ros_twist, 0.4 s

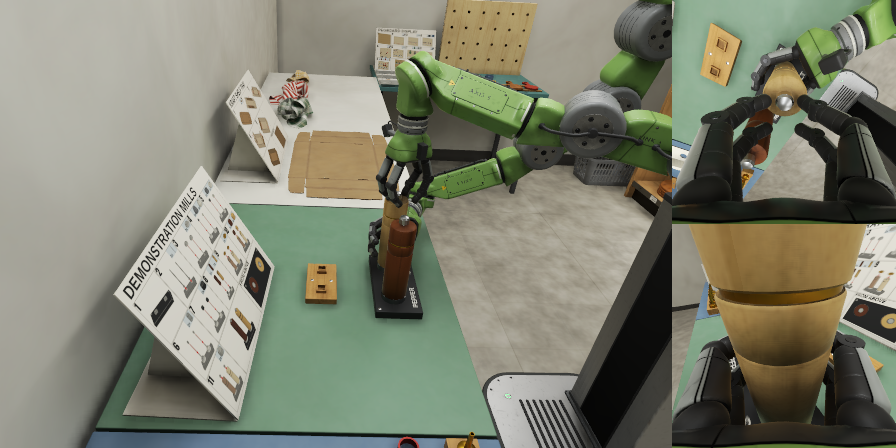R 631 -17 900, 48 87 -11, 88 -48 0, 24, tips 18 -20 146, 18 20 147, -18 20 147, -18 -20 147. L 602 -41 1025, 0 0 -100, -89 -46 0, 27, tips 19 21 147, 18 -22 147, -18 -21 146, -18 21 146. Base. Camera 787 821 1480, -4 -85 -52, -100 2 5

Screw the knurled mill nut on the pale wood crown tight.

right_twist: {linear: {x: 0.000, y: 0.000, z: 0.000}, angular: {x: 0.00, y: 0.00, z: 0.00}}
right_gripper: {position: 0.024}
right_thumb: {thumb_x: 0.000, thumb_y: 0.000, thumb_z: 0.000}
right_index: {index_x: 0.000, index_y: 0.000, index_z: 0.000}
right_middle: {middle_x: 0.000, middle_y: 0.000, middle_z: 0.000}
right_ring: {ring_x: 0.000, ring_y: 0.000, ring_z: 0.000}
left_twist: {linear: {x: 0.000, y: 0.000, z: 0.000}, angular: {x: 0.00, y: 0.00, z: 0.00}}
left_gripper: {position: 0.016}
left_thumb: {thumb_x: -0.003, thumb_y: -0.011, thumb_z: 0.000}
left_index: {index_x: 0.000, index_y: 0.014, index_z: 0.000}
left_middle: {middle_x: 0.000, middle_y: 0.010, middle_z: 0.003}
left_ring: {ring_x: 0.000, ring_y: -0.013, ring_z: 0.001}
cmd_vel: {linear: {x: 0.000, y: 0.000}, angular: {z: 0.000}}
